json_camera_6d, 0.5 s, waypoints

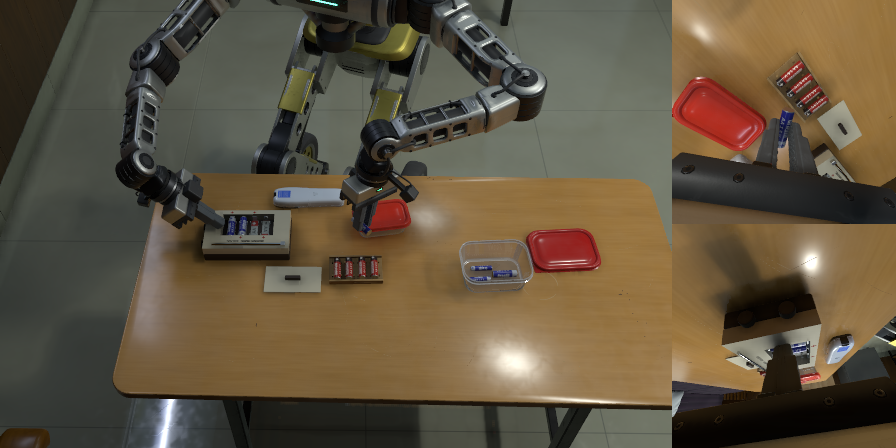R -248 -5 1532, 66 49 57, 1 -77 64, 0. L 53 -4 1474, -13 71 69, -77 37 -52, 13. Base. Camera 1755, -1 -64 -77
{"right": {"position": [-0.248, -0.005, 1.532], "rotation": [-0.750, 0.418, 0.514, 0.013, -0.767, 0.642], "gripper": 0.000}, "left": {"position": [0.053, -0.004, 1.474], "rotation": [0.624, 0.603, -0.498, -0.770, 0.366, -0.522], "gripper": 0.013}, "base": [0.000, 0.000, 0.000]}

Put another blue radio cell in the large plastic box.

{"right": {"position": [-0.250, 0.001, 1.541], "rotation": [-0.760, 0.404, 0.509, 0.016, -0.771, 0.637], "gripper": 0.000}, "left": {"position": [0.174, 0.012, 1.459], "rotation": [0.846, 0.407, -0.344, -0.530, 0.587, -0.612], "gripper": 0.000}, "base": [0.000, 0.000, 0.000]}
